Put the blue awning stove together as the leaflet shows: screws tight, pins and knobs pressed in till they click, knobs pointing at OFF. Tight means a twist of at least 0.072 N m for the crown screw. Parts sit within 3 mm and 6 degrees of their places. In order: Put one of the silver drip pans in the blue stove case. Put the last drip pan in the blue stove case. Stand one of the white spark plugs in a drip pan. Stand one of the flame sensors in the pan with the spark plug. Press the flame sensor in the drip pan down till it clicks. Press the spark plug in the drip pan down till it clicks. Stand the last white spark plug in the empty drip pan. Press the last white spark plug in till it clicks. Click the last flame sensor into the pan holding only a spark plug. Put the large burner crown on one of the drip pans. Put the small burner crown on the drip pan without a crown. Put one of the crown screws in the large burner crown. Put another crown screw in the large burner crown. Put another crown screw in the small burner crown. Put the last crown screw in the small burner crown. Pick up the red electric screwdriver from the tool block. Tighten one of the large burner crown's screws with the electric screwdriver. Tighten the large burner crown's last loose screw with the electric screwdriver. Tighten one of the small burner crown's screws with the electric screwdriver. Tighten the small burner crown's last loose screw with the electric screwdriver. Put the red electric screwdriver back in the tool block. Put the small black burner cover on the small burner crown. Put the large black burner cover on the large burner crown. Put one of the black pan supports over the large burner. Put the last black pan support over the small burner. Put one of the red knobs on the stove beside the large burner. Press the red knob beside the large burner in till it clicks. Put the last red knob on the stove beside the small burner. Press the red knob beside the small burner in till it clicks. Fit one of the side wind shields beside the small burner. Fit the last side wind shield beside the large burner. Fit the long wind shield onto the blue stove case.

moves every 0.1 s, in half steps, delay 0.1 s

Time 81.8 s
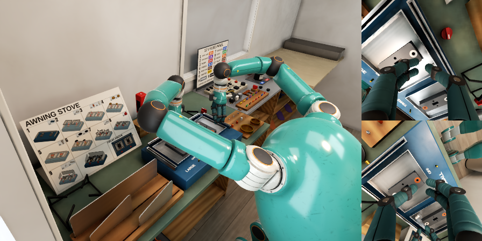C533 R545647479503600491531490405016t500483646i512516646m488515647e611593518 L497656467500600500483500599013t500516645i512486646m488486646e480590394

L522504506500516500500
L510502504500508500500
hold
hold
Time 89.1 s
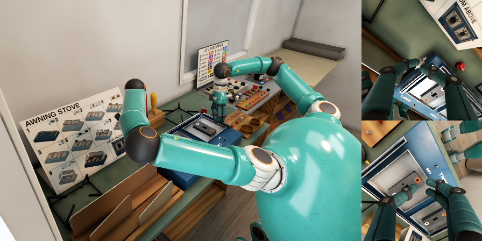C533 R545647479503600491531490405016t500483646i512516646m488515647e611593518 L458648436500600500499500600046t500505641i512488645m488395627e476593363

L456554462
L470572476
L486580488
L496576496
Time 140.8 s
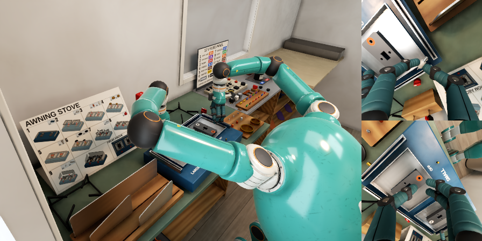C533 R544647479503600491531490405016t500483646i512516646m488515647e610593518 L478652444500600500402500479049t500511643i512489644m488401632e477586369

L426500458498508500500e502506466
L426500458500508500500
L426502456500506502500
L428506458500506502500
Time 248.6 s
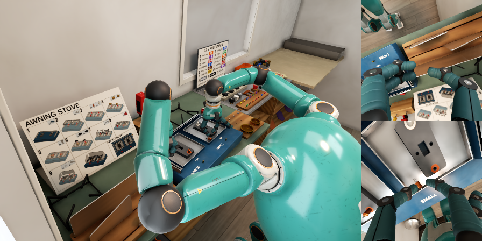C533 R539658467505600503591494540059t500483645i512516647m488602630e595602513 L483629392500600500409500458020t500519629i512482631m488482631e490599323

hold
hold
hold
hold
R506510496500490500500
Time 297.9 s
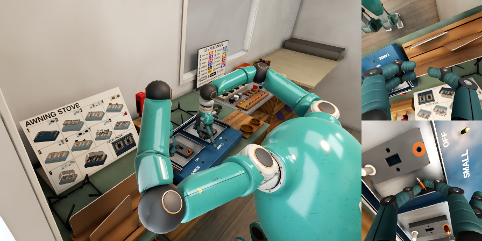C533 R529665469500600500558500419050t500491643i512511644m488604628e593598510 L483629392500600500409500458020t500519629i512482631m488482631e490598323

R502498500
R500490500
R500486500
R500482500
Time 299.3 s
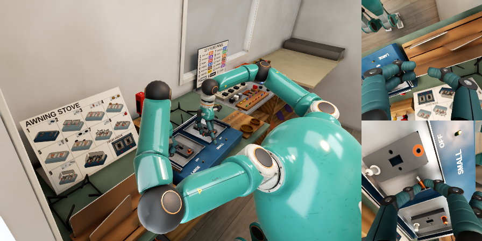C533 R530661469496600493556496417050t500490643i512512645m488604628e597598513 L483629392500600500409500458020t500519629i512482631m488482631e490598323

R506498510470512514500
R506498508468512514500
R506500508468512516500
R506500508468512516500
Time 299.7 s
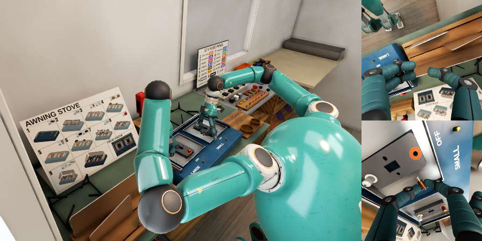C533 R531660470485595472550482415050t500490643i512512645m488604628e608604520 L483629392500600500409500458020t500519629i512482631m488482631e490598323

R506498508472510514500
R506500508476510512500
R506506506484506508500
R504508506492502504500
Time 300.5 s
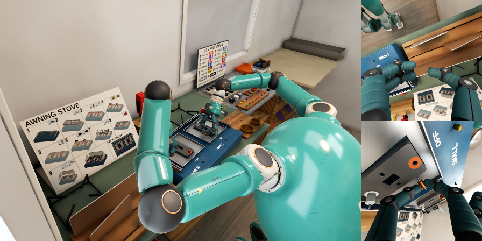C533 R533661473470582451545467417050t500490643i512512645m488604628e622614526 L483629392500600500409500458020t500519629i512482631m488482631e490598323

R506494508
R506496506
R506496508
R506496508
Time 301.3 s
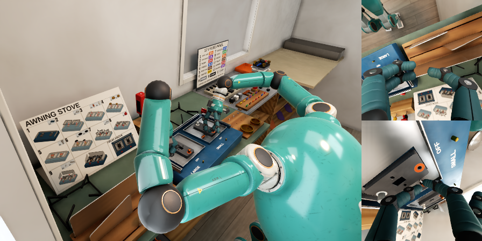C533 R535659476470582451545467417048t500492643i512509644m488604628e625614527 L483629392500600500409500458020t500519629i512482631m488482631e490598323

R498490498
R496486494
R496486492
R496486494
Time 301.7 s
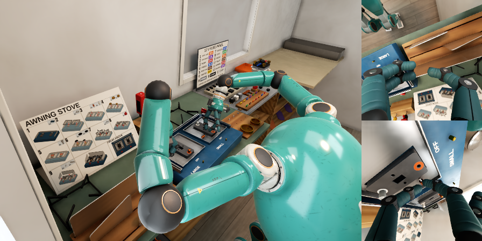C533 R535657476470582451545467417048t500492643i512509644m488604628e625613527 L483629392500600500409500458020t500519629i512482631m488482631e490598323

R496490496e494488498
hold
hold
hold
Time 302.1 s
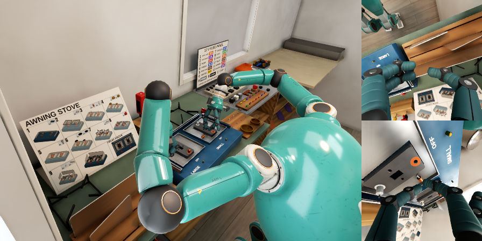C533 R534656475470582451545467417048t500492643i512509644m488604628e624611526 L483629392500600500409500458020t500519629i512482631m488482631e490599323

hold
R496502496510500494500
R492502492520500488500
R488502488526500484500
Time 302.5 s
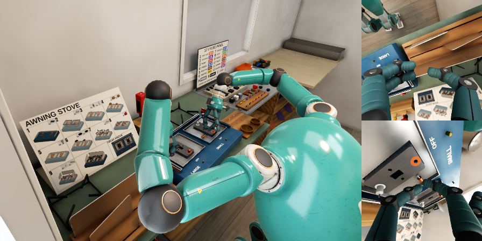C533 R534656475473585455544470415048t500492643i512509644m488604628e623610526 L483629392500600500409500458020t500519629i512482631m488482631e490599323

R488502486528500480500
R488502486530498480500
R488504486532498482500
R488504486532500482500
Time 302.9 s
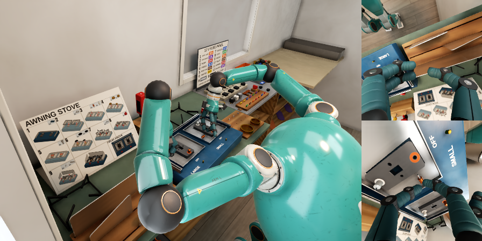C533 R532657472485596475542483411048t500492643i512509644m488604628e610602521 L483629392500600500409500458020t500519629i512482631m488482631e490599323

R488504486530500480500
R490502488526500484500
R492502490522500488500
R496502494512500492500
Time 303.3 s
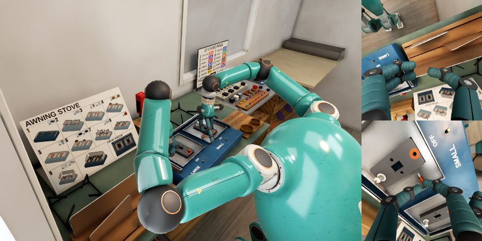C533 R530658470498600497541498409048t500492643i512509644m488604628e597596512 L483629392500600500409500458020t500519629i512482631m488482631e490599323

R498500498
hold
hold
Rt500498500i500504502
hold
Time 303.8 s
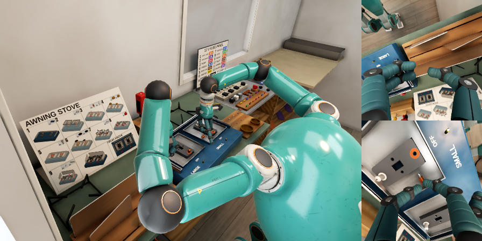C533 R529658470500600500540500409048t500492643i512509644m488604628e594594509 L483629392500600500409500458020t500519629i512482631m488482631e490599323

Rt500498500
Rt500498500i500503501
Rt500497500
Ri500502500
Rt500497501i500502500
Rt500497501i500502500
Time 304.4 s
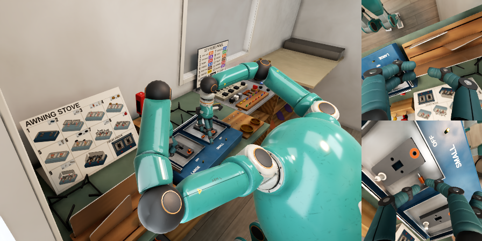C533 R529658470500600500540500409055t500487643i512515646m488604628e594594509 L483629392500600500409500458020t500519629i512482631m488482631e490599323

Ri500503500
Rt500498501
hold
Rt500499501
R500502500t500499501
R500514500t500499501
R500526500t500499501
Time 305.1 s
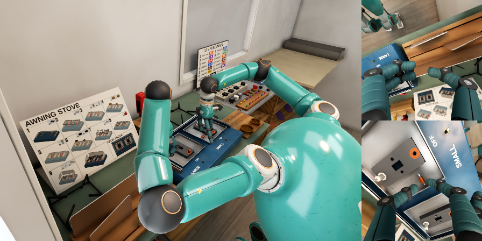C533 R529659470500600500540500409060t500484645i512518646m488604628e594594509 L483629392500600500409500458020t500519629i512482631m488482631e490599323

R500526500
R500520500
R500516500
R502514500
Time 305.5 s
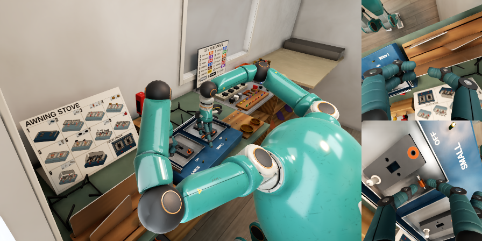C533 R529664470500600500540500409061t500483646i512518646m488604628e593597510 L483629392500600500409500458020t500519629i512482631m488482631e490599323

R500510500
R500504502
hold
Ri500500501
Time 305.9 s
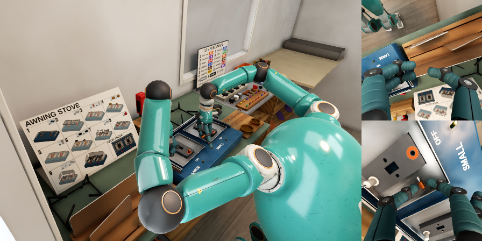C533 R530665470500600500541500409061t500483645i512518646m488604628e593598510 L483629392500600500409500458020t500519629i512482631m488482631e490599323

Rt500502501i500498501
Rt500506498i500496499
hold
Rt500504498i500498499
Rt500502499
Ri500499500
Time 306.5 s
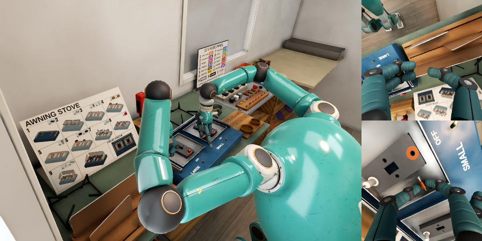C533 R530665470500600500540500409054t500489644i512515645m488604628e593598510 L483629392500600500409500458020t500519629i512482631m488482631e490599323

hold
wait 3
R500492500
R500482500e502482496
R500478500
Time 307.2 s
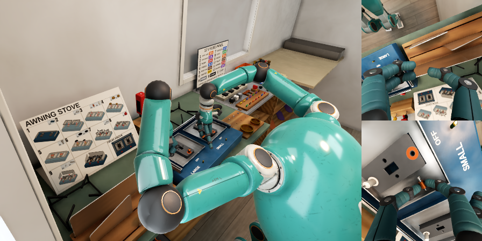C533 R530665470500600500540500409053t500489643i512514645m488604628e593598510 L483629392500600500409500458020t500519629i512482631m488482631e490599323

R500478500
R504482506
R508484512
R514492516
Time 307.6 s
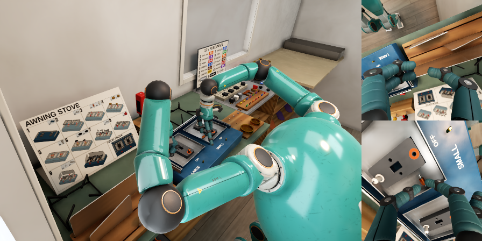C533 R530660470500600500540500409053t500489643i512514645m488604628e594594510 L483629392500600500409500458020t500519629i512482631m488482631e490598323

R518498520
R520502522
R520502524
R518502524
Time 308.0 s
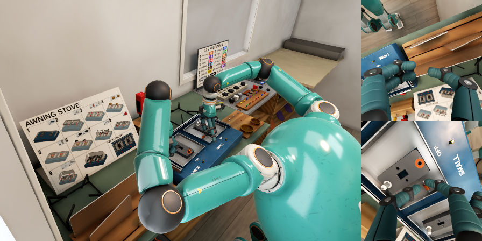C533 R534659474500600500540500409053t500489643i512514645m488604628e599594513 L483629392500600500409500458020t500519629i512482631m488482631e490598323

R518502522
R514504516
R508508510
R504512504
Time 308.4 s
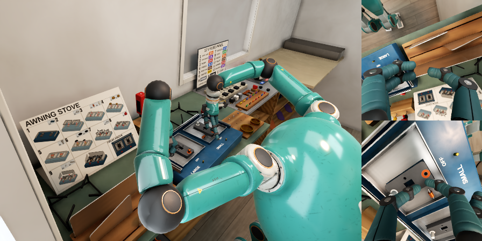C533 R537660479500600500540500409053t500489643i512514645m488604628e604595516 L483629392500600500409500458020t500519629i512482631m488482631e490598323

R500512500
R500508500
hold
R500500500
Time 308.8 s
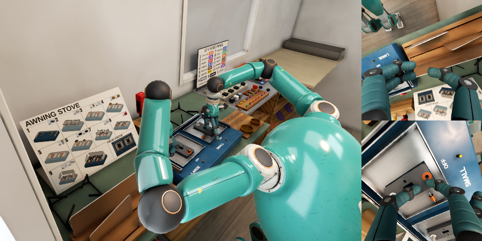C533 R537662480500600500541500409053t500489643i512514645m488604628e604596516 L483629392500600500409500458020t500519629i512482631m488482631e490598323

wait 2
R496490496
R494482490
R486486482
R480494476
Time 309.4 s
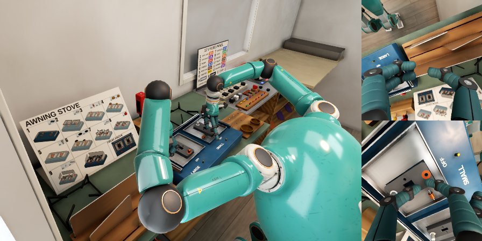C533 R537660479500600500540500409052t500489643i512514645m488604628e603595515 L483629392500600500409500458020t500519629i512482631m488482631e490598323

R476498472
R478500472
R478500474
R480498476
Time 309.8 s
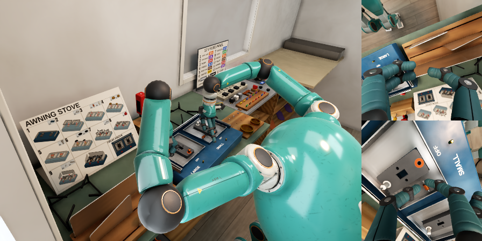C533 R532659473500600500541500409052t500489643i512514645m488604628e597594512 L483629392500600500409500458020t500519629i512482631m488482631e490598323

R488500486
R498500496
hold
hold
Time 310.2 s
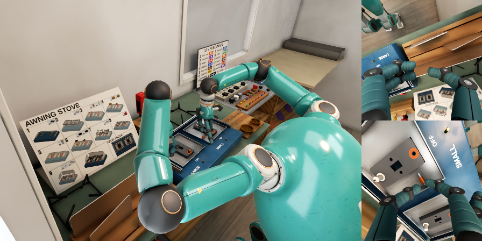C533 R530659469500600500540500409052t500489643i512514645m488604628e594594509 L483629392500600500409500458020t500519629i512482631m488482631e490598323

Rt500496501i500504501
hold
Rt500496501
hold
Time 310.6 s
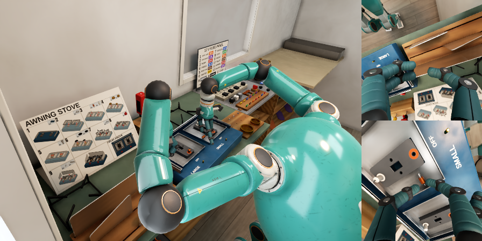C533 R530659470500600500540500409057t500486644i512517646m488604628e594594509 L483629392500600500409500458020t500519629i512482631m488482631e490598323

hold
Rt500499500
Rt500498501
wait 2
R500514498
R498528498
R498530498
R500520500
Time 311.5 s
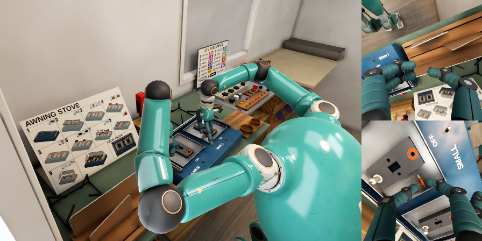C533 R530662469500600500541500409061t500483645i512517646m488604628e594596510 L483629392500600500409500458020t500519629i512482631m488482631e490598323

R502510500
hold
hold
Rt500502501i500498501
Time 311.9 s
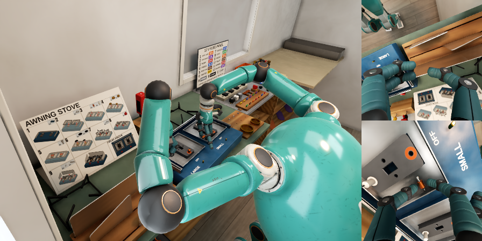C533 R530665469500600500541500409061t500483645i512517646m488604628e593597510 L483629392500600500409500458020t500519629i512482631m488482631e490598323

Rt500506498i500496499
hold
Rt500505498i500496499
Ri500496499
Ri500496499
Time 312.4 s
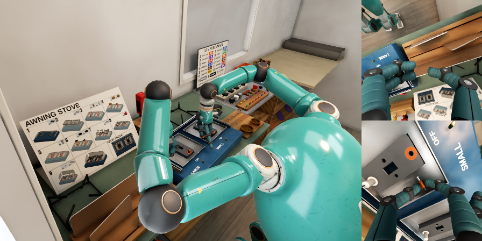C533 R530665469500600500540500409053t500489644i512513646m488604628e593597510 L483629392500600500409500458020t500519629i512482631m488482631e490598323

Ri500496499
hold
Rt500502499i500496499
Rt500503499
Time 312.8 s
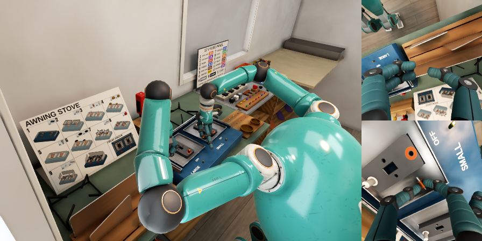C533 R530665469500600500540500409051t500489644i512511645m488604628e593597510 L483629392500600500409500458020t500519629i512482631m488482631e490598323

hold
hold
R500492500
R500482500
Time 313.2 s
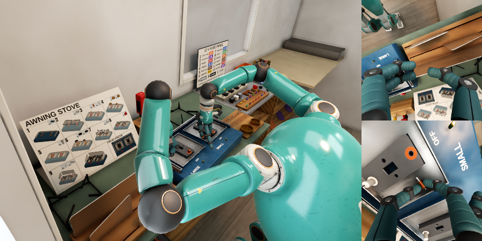C533 R530665469500600500540500409050t500490644i512511645m488604628e593597510 L483629392500600500409500458020t500519629i512482631m488482631e490598323

R500478500
R500480500
R504484506
R510488514
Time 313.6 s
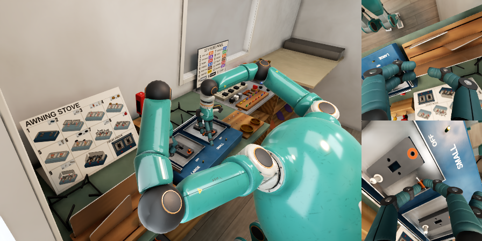C533 R530660469500600500540500409050t500490644i512511645m488604628e594595510 L483629392500600500409500458020t500519629i512482631m488482631e490598323

R516494520
R518498522
R518500522
R518500524
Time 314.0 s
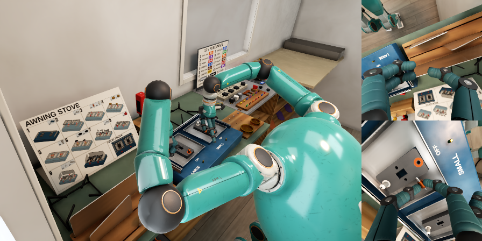C533 R533659474500600500541500409050t500490644i512511645m488604628e598595512 L483629392500600500409500458020t500519629i512482631m488482631e490598323

R518502524
R516504522e520496510
R512506516
R506508508
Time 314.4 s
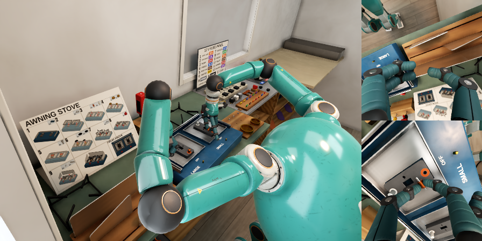C533 R537660479500600500540500409050t500490644i512511645m488604628e602595515 L483629392500600500409500458020t500519629i512482631m488482631e490599323

R502512502
R500512502
R500508500
hold
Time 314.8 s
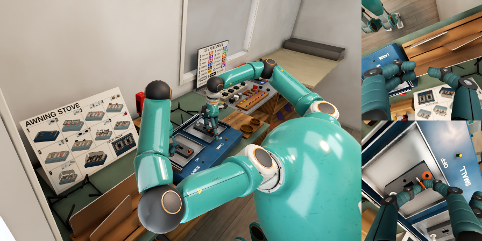C533 R537662479500600500541500409050t500490644i512511645m488604628e603595516 L483629392500600500409500458020t500519629i512482631m488482631e490599323

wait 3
R500502500
R500500500
hold
hold
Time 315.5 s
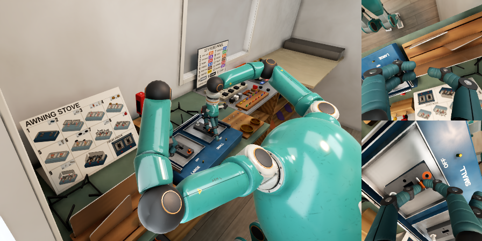C533 R537662479500600500540500409050t500490644i512511645m488604628e603595516 L483629392500600500409500458020t500519629i512482631m488482631e490599323

Rt500498500i500502500
hold
hold
Rt500498500i500502500
hold
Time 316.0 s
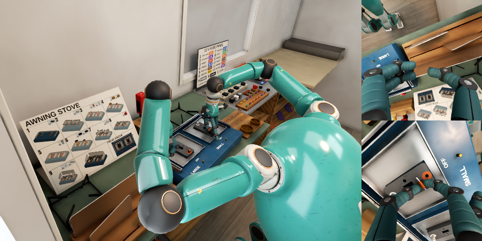C533 R537662479500600500540500409053t500488644i512512645m488604628e603595516 L483629392500600500409500458020t500519629i512482631m488482631e490599323

Rt500498500i500502500
Rt500497501i500502500
Ri500503501
Ri500504501
hold
Rt500499500
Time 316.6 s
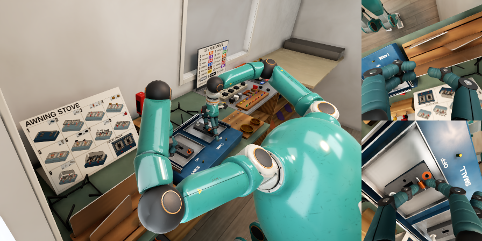C533 R537662479500600500541500409059t500485645i512517646m488604628e603595516 L483629392500600500409500458020t500519629i512482631m488482631e490599323

Ri500503501
Rt500499501
R500490500t500499501
R500478500
R500472500t500499500i500500501
R500472500i500499500
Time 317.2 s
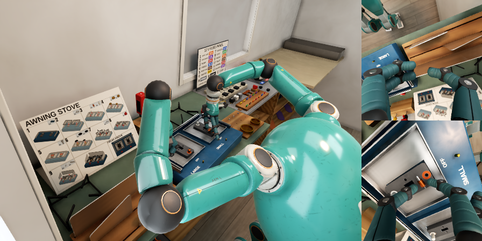C533 R537659479500600500541500409061t500483646i512519647m488604628e604594516 L483629392500600500409500458020t500519629i512482631m488482631e490599323

R500472500
R500474500
R500484500
hold
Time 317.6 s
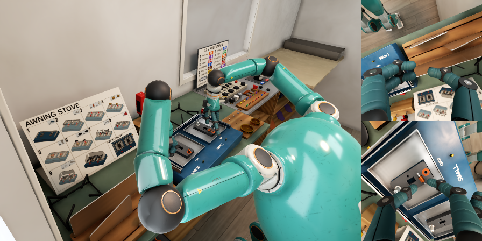C533 R537653479500600500541500409062t500483645i512518647m488604628e604592515 L483629392500600500409500458020t500519629i512482631m488482631e490599323

hold
hold
Rt500497501i500502501m500499500
Rt500483505i500516504m500493506
Rt500466505i500536504m500482513
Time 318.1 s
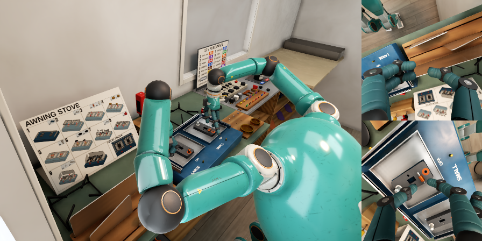C533 R537653479500600500540500409066t500478647i512522648m488600631e604591515 L483629392500600500409500458020t500519629i512482631m488482631e490599323

Rt500451500i500547500m500478514
Rt500460496i500539496
Ri500525495
Rt500488496m500500499
